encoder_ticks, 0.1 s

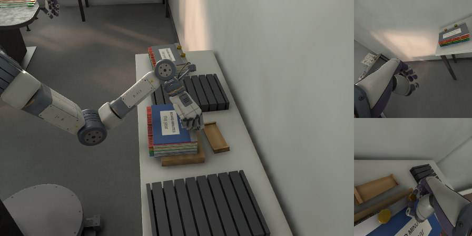R joints 31 8 23 94 -43 -105 52, 505 -515 99, 0 -3 -100, -10 -99 3, 9, tips 19 29 107, 18 63 108, 6 44 63, -10 41 57, -21 41 52. L joints 44 64 -24 131 53 -89 46, 500 291 283, 17 0 -99, -99 0 -17, 10, tips 15 -35 124, 21 -59 126, 4 -60 125, -12 -60 121, -28 -62 109. Torso joints 650. Base. Camera -105 -1003 818, 56 51 -65, 68 -74 0
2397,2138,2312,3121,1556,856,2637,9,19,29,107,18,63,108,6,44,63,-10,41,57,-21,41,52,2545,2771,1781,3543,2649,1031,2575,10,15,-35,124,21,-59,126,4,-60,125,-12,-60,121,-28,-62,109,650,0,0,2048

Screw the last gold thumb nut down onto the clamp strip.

2519,2117,2359,2941,1384,749,2902,0,19,40,102,20,51,102,6,45,62,-10,42,56,-21,41,51,2547,2769,1780,3544,2648,1029,2576,10,15,-34,124,21,-59,126,4,-60,125,-12,-60,121,-28,-63,109,650,0,0,2048
